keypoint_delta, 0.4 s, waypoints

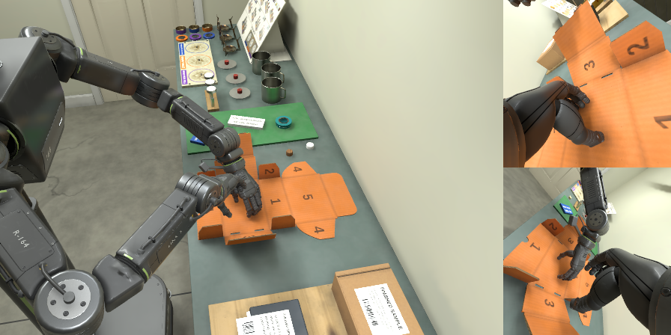R -63 727 641, 32 94 10, 10 -14 99, 55, tips 13 5 105, 17 73 105, 4 72 105, -10 74 102, -23 73 91. L -38 875 751, 1 100 -1, -60 1 80, 55, tips 13 -5 104, 18 -73 105, 4 -72 105, -10 -74 102, -23 -74 92. Base. Camera 889, -1 69 72, 100 2 0

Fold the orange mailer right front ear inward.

R468508502533486508512498483t500507500i500492500m500492500r500493500l500494500 L500514501495500504500501497t500499501i500500500m500497501r500500500l500498499 B500500500
